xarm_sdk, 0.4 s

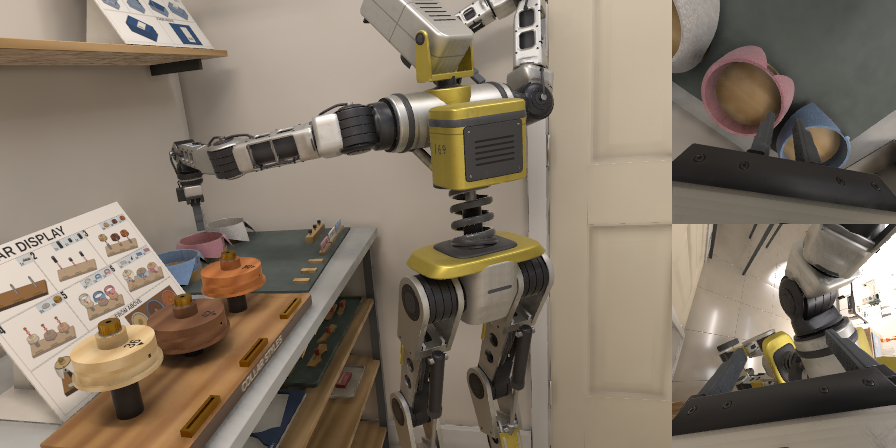R 176 -161 392, -72 -24 -64, -69 19 70, 110. L 490 545 124, 0 -1 -100, -100 5 0, 26. Base. Camera -1003 633 467, 92 -30 -26, -34 -93 -11
right.set_servo_cartesian([176.0, -160.7, 392.4, 132.6, -17.8, -87.1])
right.set_gripper_position(850)
left.set_servo_cartesian([489.7, 545.2, 124.0, 180.0, -0.7, -92.9])
left.set_gripper_position(201)
base.move(0.0, 0.0, 0.0)

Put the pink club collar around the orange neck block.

right.set_servo_cartesian([175.5, -160.9, 392.6, 132.6, -17.8, -87.1])
left.set_servo_cartesian([490.9, 547.8, 111.0, 180.1, -0.1, -93.1])
